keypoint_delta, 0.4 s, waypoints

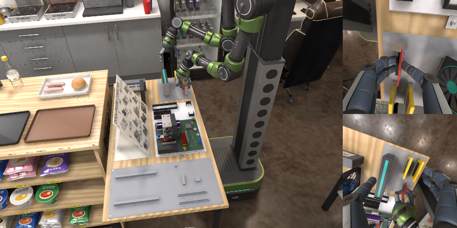R -49 874 1585, 0 100 0, 86 0 51, 102, tips 0 -60 145, 12 59 146, -12 59 146. L 45 1023 1446, 8 100 0, -99 8 -12, 4, tips 0 9 144, 12 -12 146, -12 -12 147. Base. Camera 1068, -3 65 76, 100 4 0

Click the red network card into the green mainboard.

R500500500496500498504500502t500500500i500500500m500500500 L500482500504499500495500499t500468479i500528485m500528484 B500500500
